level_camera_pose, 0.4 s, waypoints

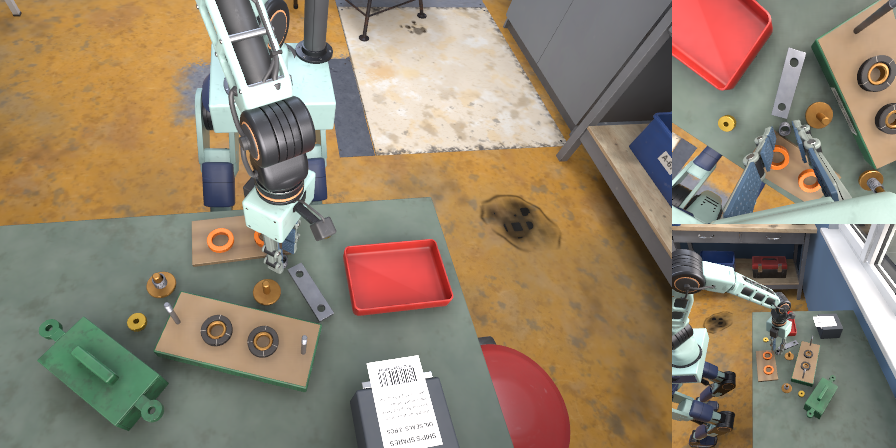R -35 621 342, 0 100 0, -46 0 -89, 32. Base. Camera 660, 7 84 54, 100 -9 0
R491655335500600500454500411032 B500500500

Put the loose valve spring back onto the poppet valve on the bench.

R491657335500600499454499411032
